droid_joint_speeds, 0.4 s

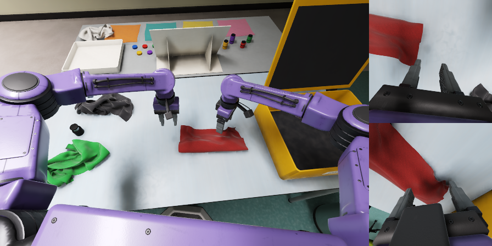R joints 87 29 74 82 -60 -94 20, 529 -132 86, -9 -6 -99, 88 -48 -5, 82. L joints 94 32 70 92 -54 -88 89, 493 110 118, -12 -3 -99, -11 99 -2, 43. Torso joints 742. Base. Head 6 57. Camera 120 7 704, 54 5 -84, 10 -100 0

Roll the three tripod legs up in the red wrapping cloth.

[-0.01, 0.08, 0.03, 0.30, -0.15, 0.06, -0.37, 0.06, 0.07, 0.29, 0.01, 0.35, -0.18, -0.01, 0.03, 0.51, 0.001, 0.000, 0.000, 0.000, 0.00, 0.00]
